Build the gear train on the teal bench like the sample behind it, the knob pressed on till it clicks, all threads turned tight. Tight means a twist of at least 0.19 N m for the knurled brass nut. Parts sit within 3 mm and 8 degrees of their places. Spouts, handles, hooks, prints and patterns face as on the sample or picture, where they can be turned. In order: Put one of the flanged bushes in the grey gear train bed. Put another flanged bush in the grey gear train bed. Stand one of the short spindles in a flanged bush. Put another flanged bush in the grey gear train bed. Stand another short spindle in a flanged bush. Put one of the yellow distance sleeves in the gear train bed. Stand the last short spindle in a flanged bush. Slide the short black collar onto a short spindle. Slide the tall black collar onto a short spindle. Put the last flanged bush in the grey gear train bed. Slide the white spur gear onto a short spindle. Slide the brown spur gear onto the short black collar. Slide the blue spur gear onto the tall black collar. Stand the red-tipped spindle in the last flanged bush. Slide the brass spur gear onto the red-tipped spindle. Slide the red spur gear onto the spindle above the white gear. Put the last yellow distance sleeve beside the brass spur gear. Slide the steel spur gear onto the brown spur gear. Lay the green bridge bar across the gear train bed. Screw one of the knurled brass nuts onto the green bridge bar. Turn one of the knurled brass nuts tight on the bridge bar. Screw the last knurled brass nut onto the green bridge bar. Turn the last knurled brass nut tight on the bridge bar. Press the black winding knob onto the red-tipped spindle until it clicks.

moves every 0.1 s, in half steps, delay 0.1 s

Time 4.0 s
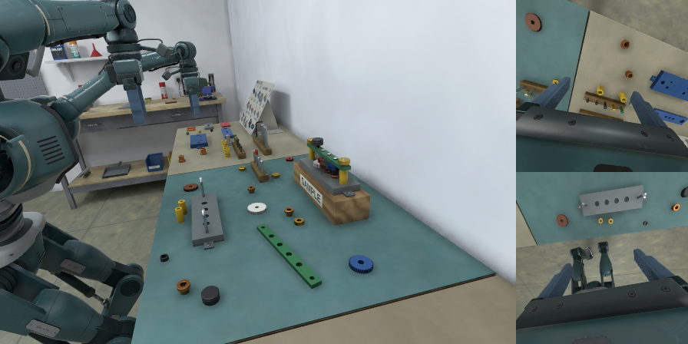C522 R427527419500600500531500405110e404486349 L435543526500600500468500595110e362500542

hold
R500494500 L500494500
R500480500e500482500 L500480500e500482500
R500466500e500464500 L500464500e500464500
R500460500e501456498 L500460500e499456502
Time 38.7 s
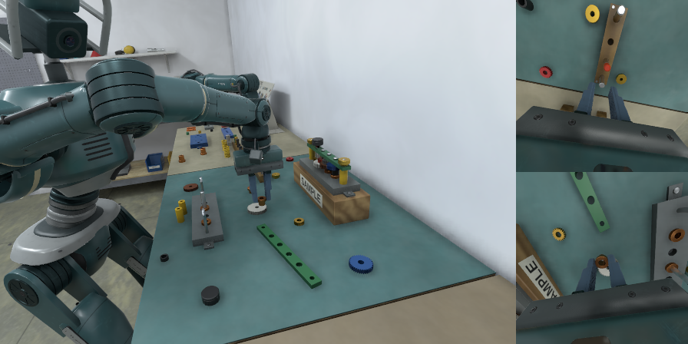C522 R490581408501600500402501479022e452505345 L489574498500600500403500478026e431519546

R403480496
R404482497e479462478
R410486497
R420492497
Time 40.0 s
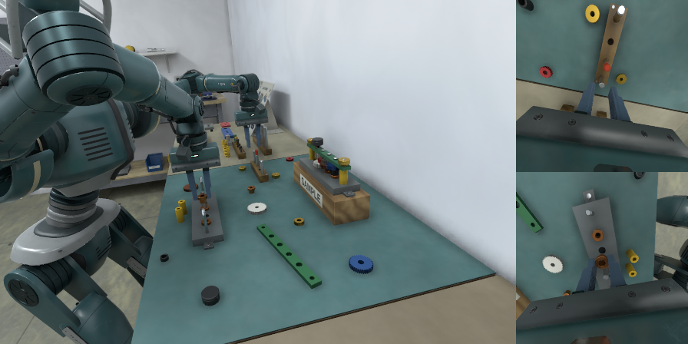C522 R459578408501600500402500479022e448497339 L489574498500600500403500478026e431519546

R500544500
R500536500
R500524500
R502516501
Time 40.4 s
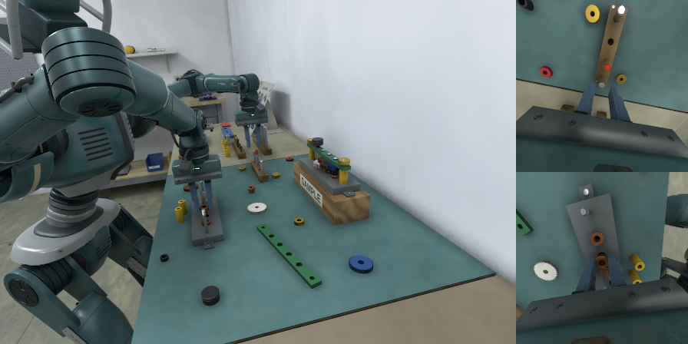C522 R459586408500600500402500479022e450501340 L489574498500600500403500478026e431519546

R500512500
R500510500
R500510500
R500508500500500500500
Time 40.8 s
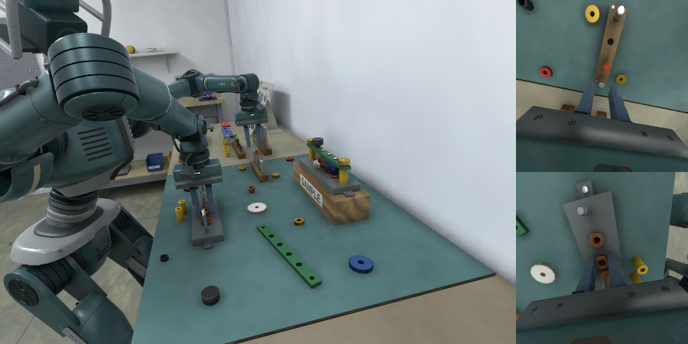C522 R459588408501600500402501479022e450502340 L489574498501600500403500478026e431518546

hold
hold
R500514500
R500520500
R500522500
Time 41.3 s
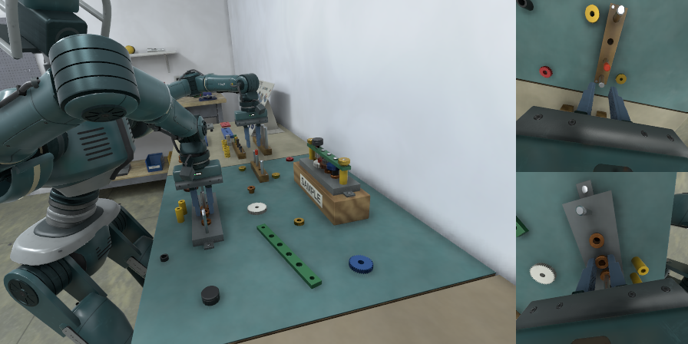C522 R459589408501600500402501479022e450502341 L489574498501600500403501478026e431518546

R500524500
R500528500
R500528500
R500526500
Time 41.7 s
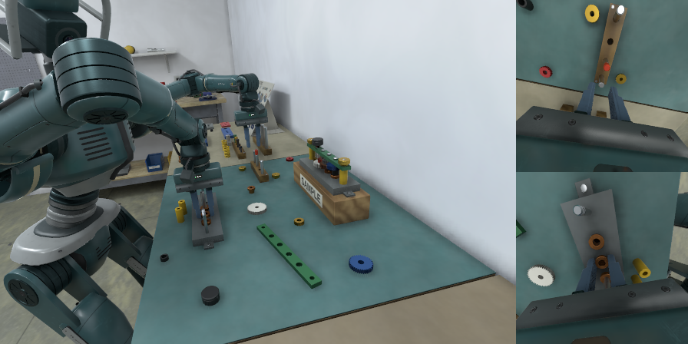C522 R459590408501600500402501479022e451503341 L489574498501600500403501478026e431518546

R500530500
R500532500
R500534500
hold
R500532500
R500522500
R500512500e500496503
R500506500e500496503
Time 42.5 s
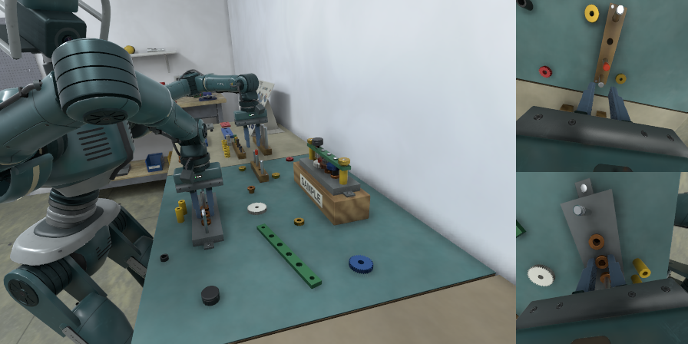C522 R459590408501600500402501479022e450502341 L489574498501600500403501478026e431519546

R500500500
R500498500
hold
hold
R500498500500500500511 L502510501
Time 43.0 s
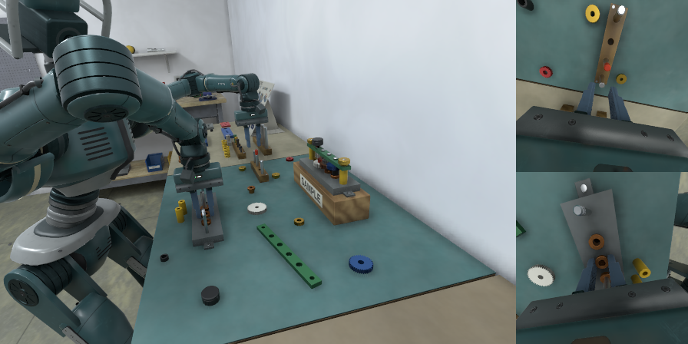C522 R459590408501600500402501479022e450502341 L489574498500600500403500478026e431518546

L502524501
L500532503
L499534502
L500530500
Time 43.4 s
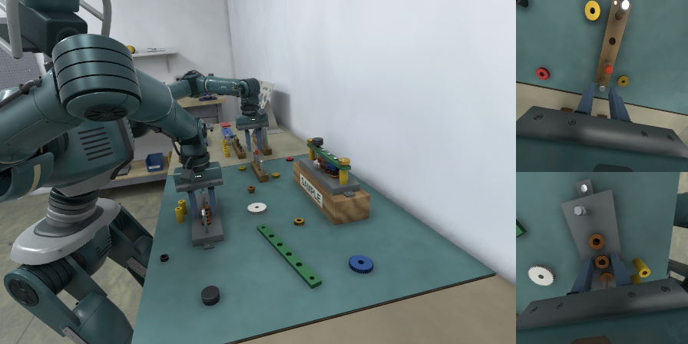C522 R459590408501600500402501479033e450502341 L489579498500600500403500478026e431520546

L500524500
L500516500
L500510500
hold
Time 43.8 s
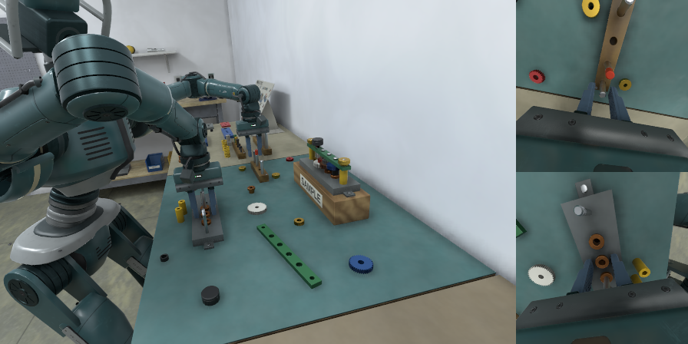C522 R459590408501600500402501479033e450502341 L489583498500600500403500478026e432520546

L500502500
L500500500500500500474
hold
hold
hold
